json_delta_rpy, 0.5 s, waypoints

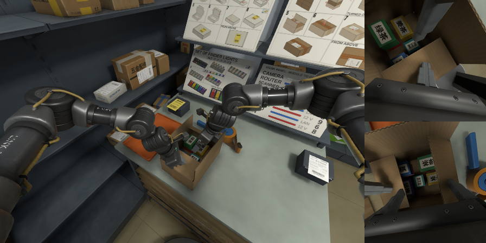R 543 -91 156, 20 24 -95, 79 -61 2, 110. L 460 -3 118, 9 -46 -88, -98 -18 -1, 0. Base. Head 0 45. Camera 131 0 697, 71 0 -71, 0 -100 0

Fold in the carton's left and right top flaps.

{"right": {"position": {"x": -20.0, "y": 15.5, "z": -42.8}, "rotation": {"roll": 0.4, "pitch": 0.7, "yaw": 0.1}}, "left": {"position": {"x": -1.7, "y": 1.0, "z": -4.6}, "rotation": {"roll": 0.2, "pitch": 0.4, "yaw": -0.1}}, "base": {"forward": -0.1, "left": 0.0, "turn_left": 0.0}}
